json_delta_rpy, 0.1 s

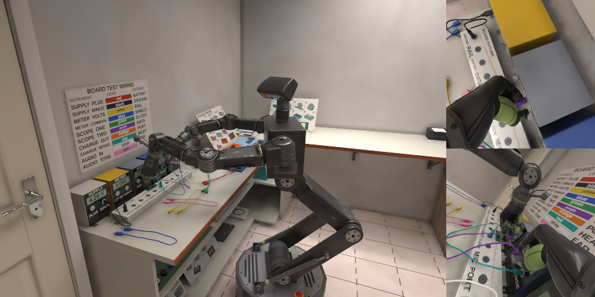R 615 -50 128, 31 37 -87, 53 69 49, 1, tips 14 35 124, 16 57 126, 7 45 64, -10 43 57, -22 41 52. L 694 54 86, 18 -65 -74, -29 -75 59, 13, tips 14 -29 124, 15 -69 126, 6 -44 72, -10 -40 65, -22 -39 58. Base. Camera 203 1345 665, 8 -94 -32, -100 -7 -2

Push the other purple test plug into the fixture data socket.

{"left": {"position": {"x": -1.5, "y": 3.5, "z": 4.6}, "grip": 0.11, "little": {"little_x": 0.2, "little_y": -0.2, "little_z": 1.0}}}
